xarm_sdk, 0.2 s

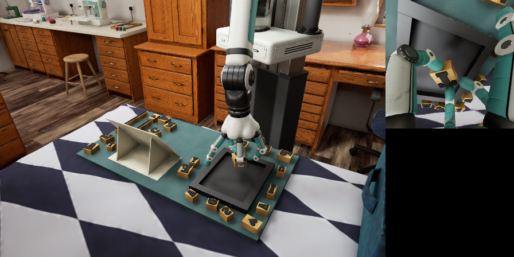R 409 384 71, -5 10 -99, 11 99 10, 38, tips 0 -30 133, 100 -33 139, 14 20 132, -16 23 133, -99 -33 139. Base. Camera 847 866 567, -42 -74 -52, -86 51 -4
arm.set_servo_cartesian([408.8, 384.5, 70.9, 174.3, -3.5, 173.8])
arm.set_gripper_position(206)
arm.move_thumb(0.0, -29.6, 132.9)
arm.move_index(99.6, -32.6, 139.0)
arm.move_middle(14.4, 19.5, 131.5)
arm.move_ring(-16.1, 22.6, 133.2)
arm.move_little(-99.2, -32.5, 139.1)
base.move(0.0, 0.0, 0.0)

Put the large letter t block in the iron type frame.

arm.set_servo_cartesian([386.2, 390.0, 67.9, 171.4, -0.6, 195.4])
arm.set_gripper_position(126)
arm.move_thumb(0.0, -26.9, 131.2)
arm.move_index(99.3, -32.6, 139.2)
arm.move_middle(14.4, 19.4, 131.3)
arm.move_ring(-14.3, 19.2, 131.2)
arm.move_little(-99.2, -32.6, 139.1)
